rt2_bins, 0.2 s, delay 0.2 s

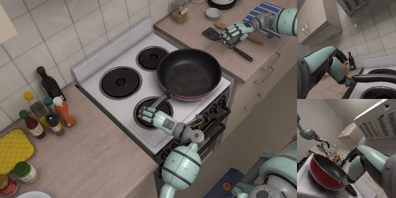R 592 -327 157, 28 72 -64, 16 62 77, 68, tips 15 6 124, 21 89 125, 4 88 125, -13 89 121. L 580 202 149, 81 2 -58, -52 -43 -74, 67, tips 15 -6 125, 21 -88 126, 4 -87 125, -12 -90 122. Camera 101 570 1095, 46 -36 -81, -69 -72 -8

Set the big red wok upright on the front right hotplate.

0 127 125 131 128 128 128 77 128 128 128 128 128 128 128 128 128 128 128 128 129 134 128 128 128 128 78 128 128 128 128 128 128 128 128 128 128 128 128
